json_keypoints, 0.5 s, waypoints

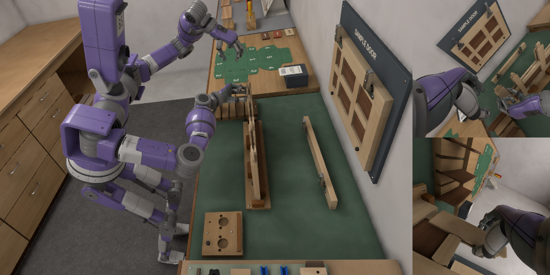R 567 205 199, 98 3 -20, -3 100 0, 37, tips 15 19 124, 24 71 125, 7 71 125, -10 43 55. L 512 245 366, 5 10 -99, -97 25 -3, 40, tips 15 -19 125, 24 -74 125, 6 -74 125, -10 -40 66. Base. Camera 592 -816 908, -18 72 -67, 98 7 -19
{"right": {"points": [449.5, 200.6, 223.8, 567.8, 175.9, 199.4, 565.9, 233.1, 199.2], "thumb": [15.2, 18.6, 124.3], "index": [23.9, 70.9, 124.9], "middle": [6.8, 71.0, 125.2], "ring": [-9.9, 42.8, 55.2]}, "left": {"points": [505.6, 232.9, 485.0, 482.9, 252.1, 365.0, 540.8, 237.0, 366.5], "thumb": [14.9, -19.2, 124.5], "index": [23.5, -73.9, 124.9], "middle": [6.0, -74.2, 125.2], "ring": [-9.7, -40.3, 66.1]}, "base": [0.0, 0.0, 0.000]}

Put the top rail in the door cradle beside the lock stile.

{"right": {"points": [449.5, 200.7, 211.3, 567.7, 183.6, 186.9, 566.2, 225.9, 186.8], "thumb": [17.8, 46.8, 116.5], "index": [21.4, 54.8, 121.3], "middle": [6.0, 57.8, 120.5], "ring": [-9.9, 41.9, 55.8]}, "left": {"points": [505.5, 232.8, 485.0, 482.8, 252.1, 365.0, 540.7, 237.0, 366.5], "thumb": [14.9, -19.3, 124.5], "ring": [-9.7, -40.3, 66.2]}}
